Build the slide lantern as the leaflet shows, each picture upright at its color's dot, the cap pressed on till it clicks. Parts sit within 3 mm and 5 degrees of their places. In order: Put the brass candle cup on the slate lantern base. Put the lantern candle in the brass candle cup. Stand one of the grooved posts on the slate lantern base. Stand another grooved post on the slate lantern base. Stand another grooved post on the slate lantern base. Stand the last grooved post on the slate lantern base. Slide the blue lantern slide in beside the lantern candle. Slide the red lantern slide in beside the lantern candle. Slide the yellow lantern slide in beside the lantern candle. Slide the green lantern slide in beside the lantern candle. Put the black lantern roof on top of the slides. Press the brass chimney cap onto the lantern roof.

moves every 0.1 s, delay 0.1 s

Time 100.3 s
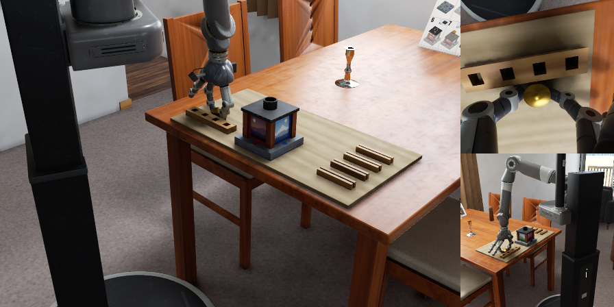C529 R490678649498600504447496585037t500468676i530625657m500529679r470624657e480514621

Rt500522492i500493506m500466485r500493506
R500497500t500525491i500493506m500463483r500493506
R500491500i500492506r500492506
R501480499i500492506m500463484r500492506
R502469498i500492506r500492506
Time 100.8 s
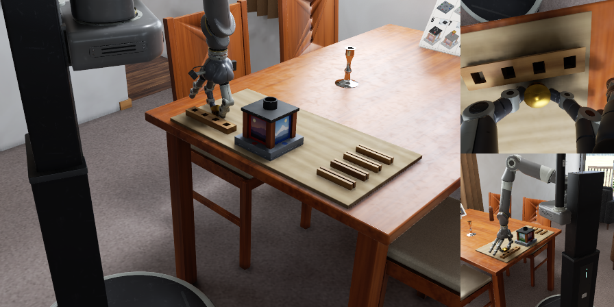C529 R490676649498600504447496585033t500470675i530616664m500527677r470615664e480513621

R507460491i500492505r500492505
R514456482i500492505r500492505
R523455470i500492505r500492505
R530456461i500492505r500492504e510461459
R534459457e511466457
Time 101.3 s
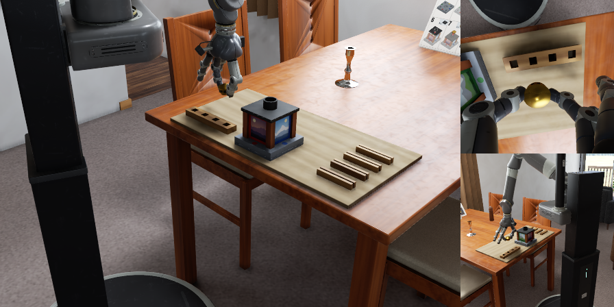C529 R498653639498600504447496585033t500470675i530604672m500526677r470604672e481493608

R534465455
R535477455r500495502
R536489455
R535496456
R532499459
